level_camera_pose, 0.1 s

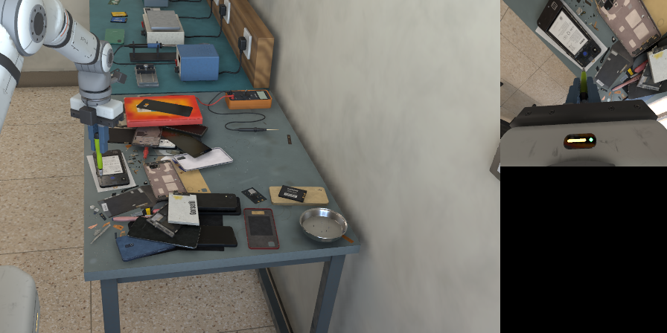R -294 720 1141, 0 100 -2, 93 -1 -36, 13. Camera 837, 5 55 84, 100 -8 0
R426680535500600498593499464013

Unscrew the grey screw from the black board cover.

R426680535500600498577499437000
